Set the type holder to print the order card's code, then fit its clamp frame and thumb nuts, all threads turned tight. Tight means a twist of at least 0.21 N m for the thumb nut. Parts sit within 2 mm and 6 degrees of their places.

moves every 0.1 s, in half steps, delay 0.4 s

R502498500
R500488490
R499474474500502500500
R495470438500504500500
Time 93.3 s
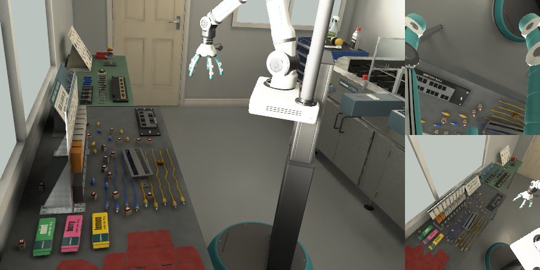C525 R516640747500600500476500403158t500410647i585472647m553573647r447573647l415472647e578518693

R492478398500506500500
R489488372500506500500
R488494364500508500500
R488498364498508500500
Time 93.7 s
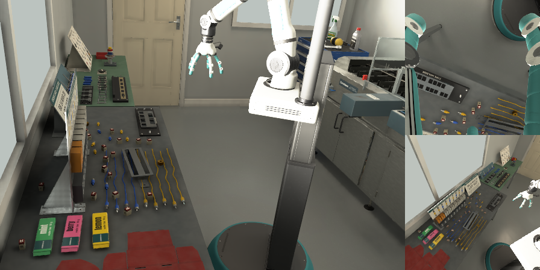C525 R516637744500600500475500403158t500410647i585472647m553573647r447573647l415472647e580517691

R486500364498508500500
R486500364498508500500
R486498364498506500500
R486500366498506500500
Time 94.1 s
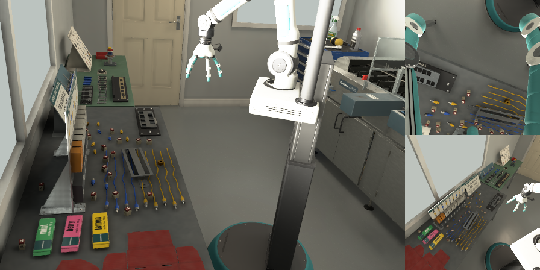C525 R513635720500600501471501404158t500410647i585472647m553573647r447573647l415472647e587514680

R486500366496508501500
R486500364496508501500
R484498365498508500500
R484498365498508500500
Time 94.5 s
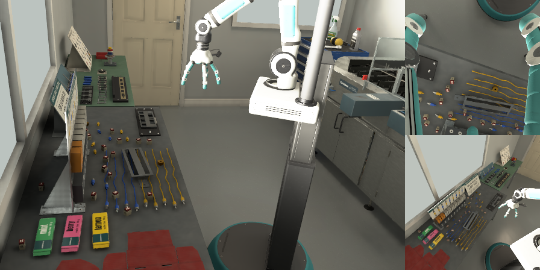C525 R509635686500600501465502406158t500410647i585472647m553573647r447573647l415472647e591514675

R486500364498508500500
R486500364496508501500
R486498364496508501500
R484498365498506500500
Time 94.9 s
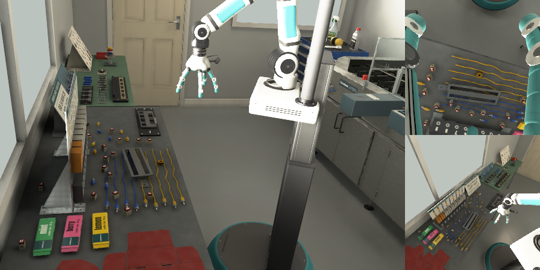C525 R506635657500600501459501409158t500410647i585472647m553573647r447573647l415472647e589514672

R484500365498506500500
R486500364498508500500
R486498364498508500500
R484498365498508500500
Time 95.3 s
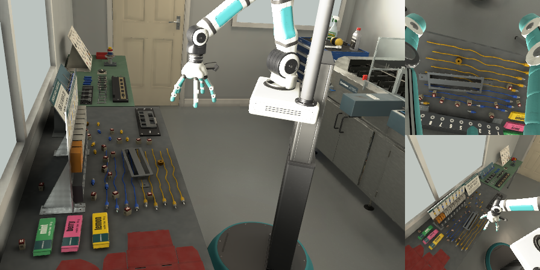C525 R502635627500600501454501411158t500410647i585472647m553573647r447573647l415472647e581516665

R484500365496508501500
R486500364498508500500
R486498366498508500500
R486498366498506500500
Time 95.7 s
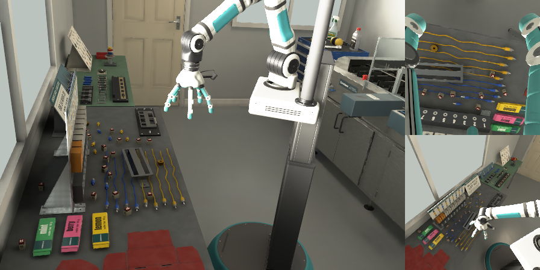C525 R499635601500600501449501414158t500410647i585472647m553573647r447573647l415472647e571521652

R486500366498506500500
R487500372498508500500
R488498384498508500500
R491498402
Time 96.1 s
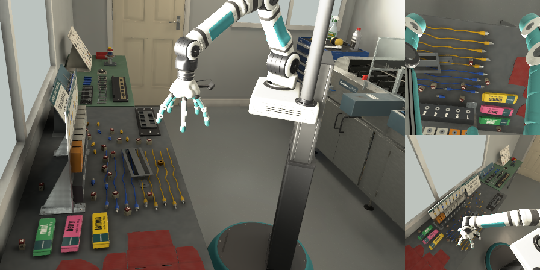C525 R496635572500600501444501417158t500410647i585472647m553573647r447573647l415472647e563531636

R494500430496504503500
R499498458
R499496484
hold
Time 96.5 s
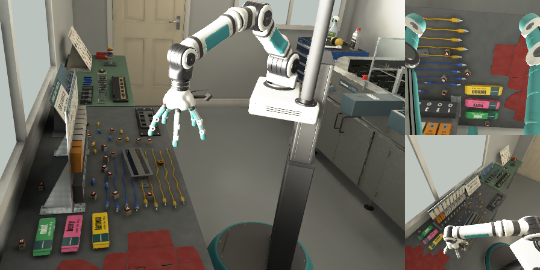C525 R492635541501600501439502420158t500410647i585472647m553573647r447573647l415472647e556547620

R503498504500500500500
hold
hold
hold
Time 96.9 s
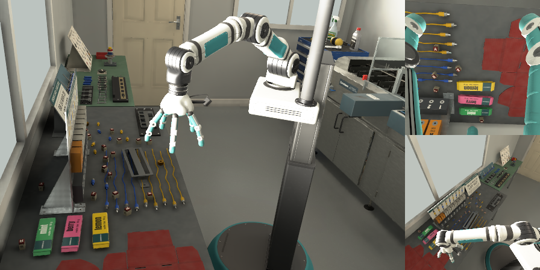C525 R491635533500600500438500421158t500410647i585472647m553573647r447573647l415472647e553557613

hold
R503496504
R505496505
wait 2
R502498502
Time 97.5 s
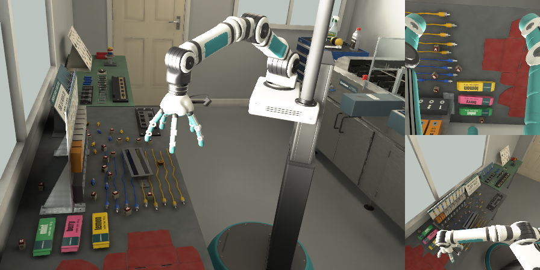C525 R491635533500600500438500421158t500410647i585472647m553573647r447573647l415472647e553557613

Rt500501500i499500500l501500500
R504498509500508500500t500504500i496501500m498497500r502497500l504501500
R506498521500518500500t500507500i493502500m496494500r504494500l507502500
R507500541500540500500t500510500i491503500m494492500r506492500l509503500
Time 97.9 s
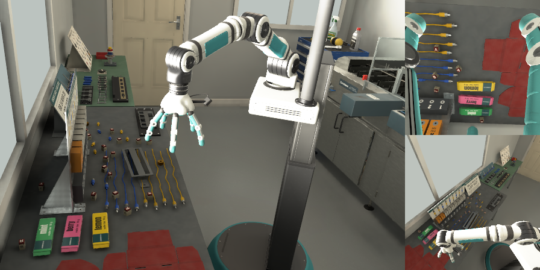C525 R491635533500600500438500421158t500410647i585472647m553573647r447573647l415472647e554557613

R511502563500562500500t500510500i490503500m494491500r506491500l510503500
R511512561500558500500t500509500i490504500m494491500r506491500l510504500
R509524541500540500500t500506500i490504500m494491500r506491500l510504500
R505524519500522500500t500505500i490504500m493491500r507491500l510504500
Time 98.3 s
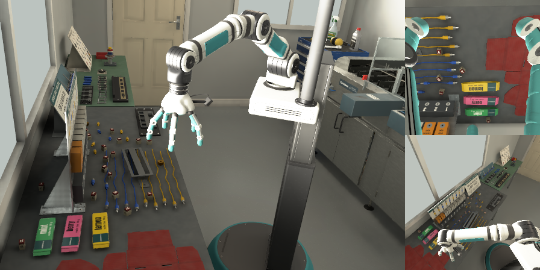C525 R492635536500600500431500428153t500416647i580474647m550568647r450568647l420474647e554555614

R503510508t500505500i490503500m493491500r507491500l510503500
Rt500506500i490503500m493491500r507491500l510503500
Rt500507500i489503500m493491500r507491500l511503500
Rt500508500i489503500m493491500r507491500l511503500
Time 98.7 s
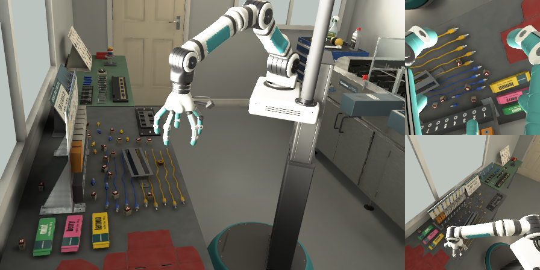C525 R493639546500600500409500458129t500426647i568478647m542558647r458558647l432478647e556546621

Rt500509500i489503500m493491500r507491500l511503500
Rt500509500i489504500m493490500r507490500l511504500
Rt500509500i489504500m493490500r507490500l511504500
Rt500509500i489504500m493490500r507490500l511504500
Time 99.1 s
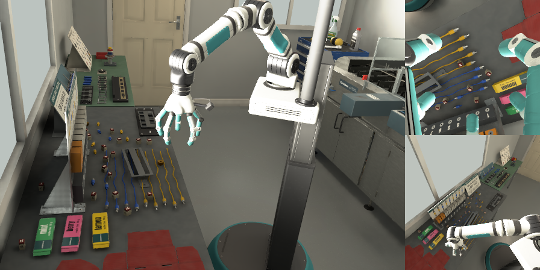C525 R493640546500600500409500459107t500434647i556482647m534547647r466547647l444482647e556546621

Rt500510500i494502500m497495500r503495500l506502500 B501502500
Rt500511500i494502500m497496500r503496500l506502500 B505508500
Rt500511500 B511516500
Rt500502499i497501499m498498499r502498499l503501499 B517525500
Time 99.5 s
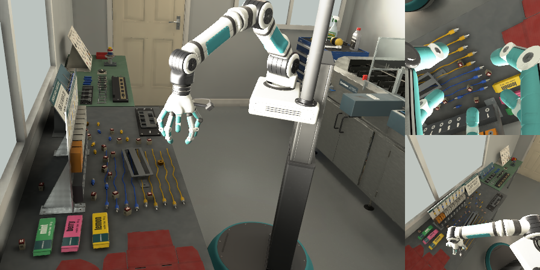C525 R493640546500600500409500459085t500443647i545485647m527538647r473538647l455485647e556546621

Rt500507497i488504496m493490496r507490496l512504496 B523533500
Rt500502500i499500500m500499500r500499500l501500500 B527539500
Rt500504501 B531545500
Rt500502502 B534550499
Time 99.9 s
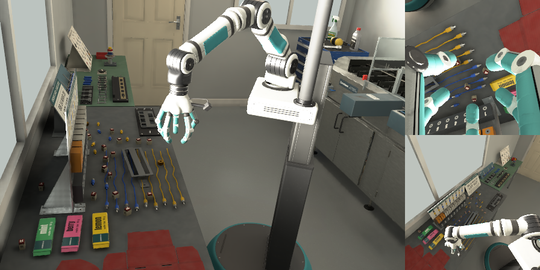C525 R490639543500600500409500459065t500457647i537488647m523532647r477532647l463488647e553546618

Rt500502500 B536553499
B537555500
Ri501500500m500501500r500501500l499500500 B538556500
B538555500
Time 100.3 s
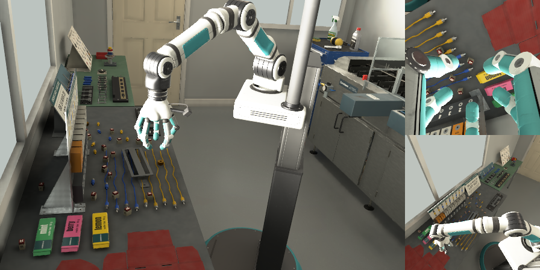C525 R473640528500600500409500459059t500460647i534489646m522529646r478529646l466489646e538546605

B537553499
B535551499
B532547500
B528541500
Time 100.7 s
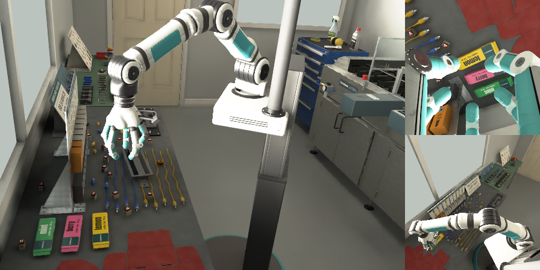C525 R451640509500600500409500459060t500462646i536488647m522530647r478530647l464488647e517546586

B523534500
B518526500
B513518500
B507510500
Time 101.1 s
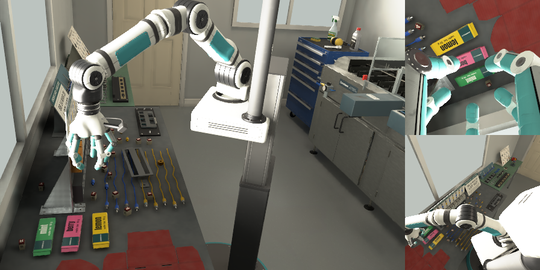C525 R431640492500600500409500460060t500462646i536488647m522531647r478531647l464488647e497545568

hold
hold
hold
hold
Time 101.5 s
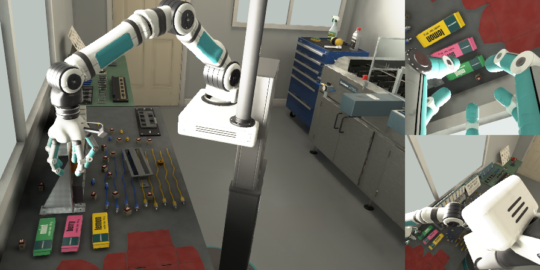C525 R422640484500600500409500460060t500462646i536488647m522531647r478531647l464488647e486545559

hold
hold
R505506503e499514496
R505520503e500528498
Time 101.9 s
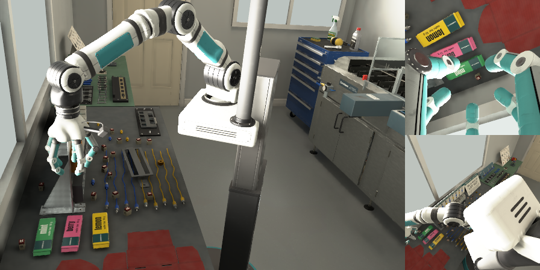C525 R422639484500600500409500460060t500462646i536488647m522531647r478531647l464488647e485545558

R502534502e499542496
R502542502e497548494
R502550502e497550494
R502550502e497548494
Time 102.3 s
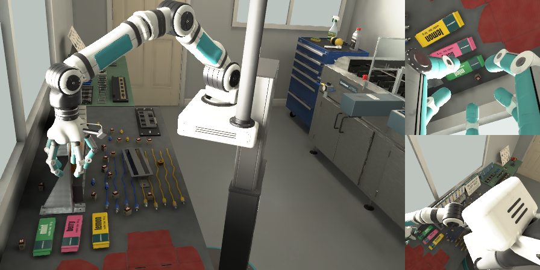C525 R422641484500600500409500460060t500462646i536488647m522531647r478531647l464488647e485546558

R503540504e497544496
R503534504e500544498
R502536502e500546498
R502538502e497548496
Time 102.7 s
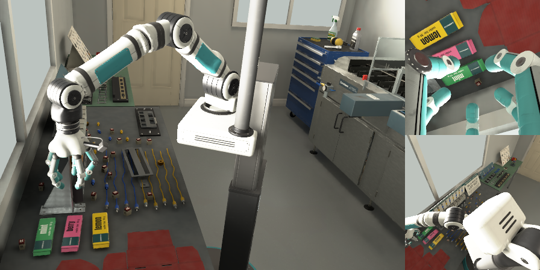C525 R422650483500600500409500460060t500462646i536488647m522531647r478531647l464488647e485555558

R502540502e499546496
R502538502e499546496
R502538502e499546496
R502538502e499546496
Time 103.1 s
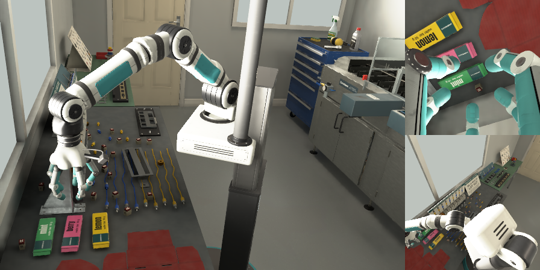C525 R422661483500600500409500460060t500462646i536488647m522531647r478531647l464488647e485564558

R502538502e499544496
R502536502e499544496
R503536504e500544498
R503532504e500544498
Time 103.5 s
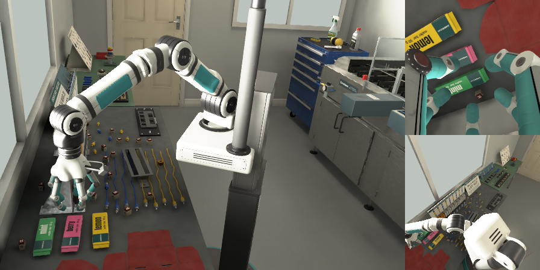C525 R422668483500600500409500460060t500462646i536488647m522531647r478531647l464488647e485573558

R502522502e500538498
R502510502e500524498
hold
R502498502
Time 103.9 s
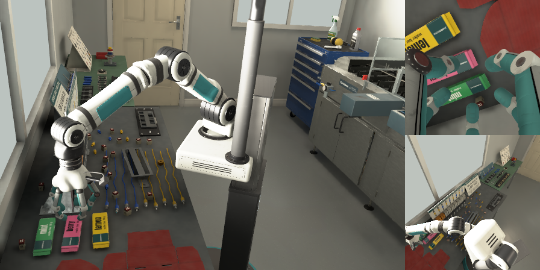C525 R422677483500600500409500460060t500462646i536488647m522531647r478531647l464488647e485582558

hold
hold
R496502503498500502500t500501500i498500500m499499500r501499500l502500500
R491506506497500507500t500504500i495501500m497496500r503496500l505502500
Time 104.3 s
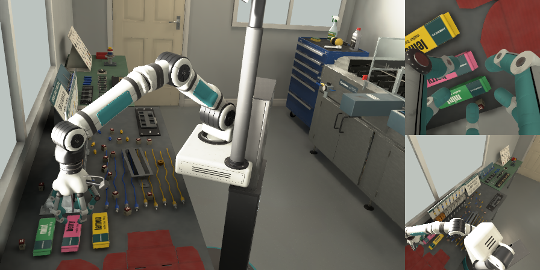C525 R422680483500600500409500460060t500462646i536488647m522531647r478531647l464488647e485587558

R473514509496502513500t500507500i492503500m495493500r505493500l508503500
R455522512494504521500t500510500i490504500m494491500r506491500l510503500
R438532515492506524500t500511500i495502500m496494500r503495500l506502500
R428536517492506526500t500505501i494502500m497495500r503495500l506502500
R426540517494504523500t500504500i496501500m497496500r503496500l504501500
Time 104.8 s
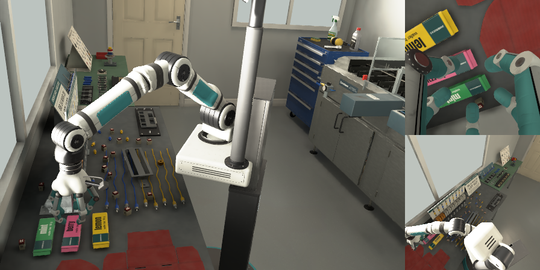C525 R421681484498600499409498460058t500463646i535488647m522530647r478530647l465489647e485586558

R429540515495502519500t500505497i490503496m494492496r506492496l509503496
R435540512496502513500t500502500i498500500m499499500r501499500l502501500
R439540511497502509500r501500500
R446542506499502506500m502502501
